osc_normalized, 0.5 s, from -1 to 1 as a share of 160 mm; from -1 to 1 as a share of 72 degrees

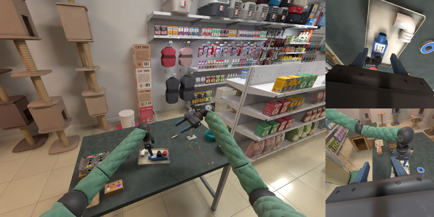R 743 -304 349, -7 91 -41, 99 10 7, 60. L 859 -143 91, -4 -22 -97, 98 -20 0, 64. Camera 155 -31 800, 86 -24 -45, -27 -96 0

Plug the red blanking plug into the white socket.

[0.000, 0.000, 0.000, 0.000, 0.000, 0.000, -0.10, 0.011, 0.049, 0.325, 0.000, 0.000, 0.000, -0.17]
